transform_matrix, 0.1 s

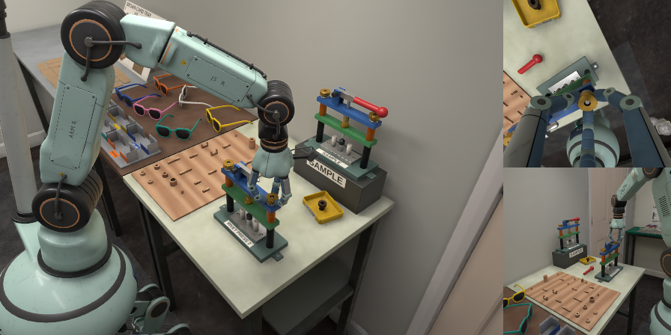R 346 -248 186, 0 0 -100, -88 -47 0, 23, tips 0 -20 146, 18 9 146, -15 11 145. Base. Camera -127 -754 813, 50 61 -61, 78 -63 0
matrix: 0.472 -0.881 0.003 0.346 -0.881 -0.472 -0.002 -0.248 0.003 -0.002 -1.000 0.186; gripper: 0.023; thumb: 0.000 -0.020 0.146; index: 0.018 0.009 0.146; middle: -0.015 0.011 0.145
base: 0.000 0.000 0.000

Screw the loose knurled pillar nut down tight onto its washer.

matrix: 0.466 -0.885 0.002 0.346 -0.885 -0.466 0.000 -0.248 0.001 -0.001 -1.000 0.186; gripper: 0.000; thumb: 0.000 -0.014 0.143; index: 0.010 0.005 0.142; middle: -0.009 0.005 0.142
